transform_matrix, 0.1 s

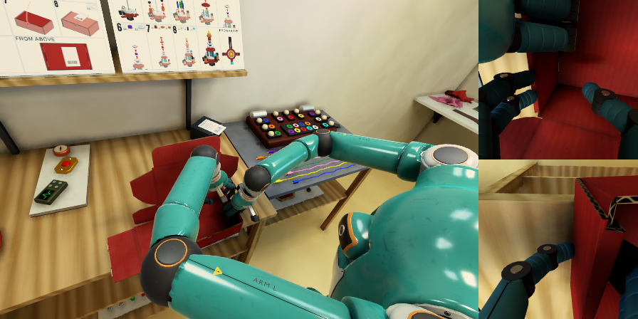R 465 -3 25, 20 -8 -98, 35 94 0, 7, tips 0 9 141, 12 33 146, -12 32 146. L 530 27 81, -2 -33 -94, 40 86 -32, 47, tips 0 34 146, 12 -31 145, -12 -30 147. Base. Camera 237 421 701, 39 -64 -66, -76 -63 15
right matrix: -0.914 0.354 0.197 0.465 0.345 0.935 -0.079 -0.003 -0.213 -0.004 -0.977 0.025; gripper: 0.007; thumb: 0.000 0.009 0.141; index: 0.012 0.033 0.146; middle: -0.012 0.032 0.146
left matrix: -0.917 0.398 -0.025 0.530 0.383 0.861 -0.333 0.027 -0.111 -0.315 -0.942 0.081; gripper: 0.047; thumb: 0.000 0.034 0.146; index: 0.012 -0.031 0.145; middle: -0.012 -0.030 0.147
base: 0.000 0.000 0.000

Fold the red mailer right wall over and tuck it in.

right matrix: -0.915 0.354 0.194 0.467 0.345 0.935 -0.079 -0.002 -0.210 -0.005 -0.978 0.023; gripper: 0.003; thumb: 0.000 0.011 0.139; index: 0.012 0.032 0.146; middle: -0.012 0.030 0.146
left matrix: -0.918 0.396 -0.003 0.532 0.382 0.883 -0.275 0.037 -0.107 -0.253 -0.961 0.053; gripper: 0.033; index: 0.012 -0.002 0.142; middle: -0.012 -0.028 0.146
